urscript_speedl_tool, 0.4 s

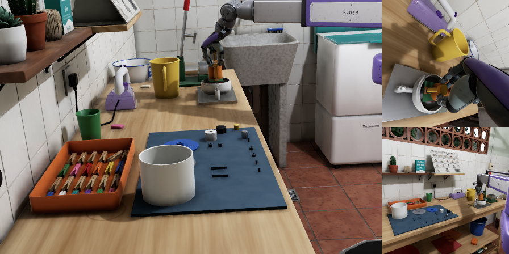R 74 366 1858, 19 96 20, -87 7 48, 21, tips 14 29 122, 24 65 123, 5 64 123, -8 28 67, -17 30 58. Base. Camera 513, -2 32 95, 100 6 0

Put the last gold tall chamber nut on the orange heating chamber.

speedl(in_tool([-0.001, -0.004, 0.001, -0.48, -0.11, -1.68]), a=5)
rq_move(199)
set_thumb([0.000, 0.000, 0.000])
set_index([0.000, -0.004, 0.000])
set_middle([0.000, 0.000, 0.000])
set_ring([0.000, 0.000, 0.000])
set_little([0.000, 0.000, 0.000])
set_base([0.000, 0.000, 0.000])
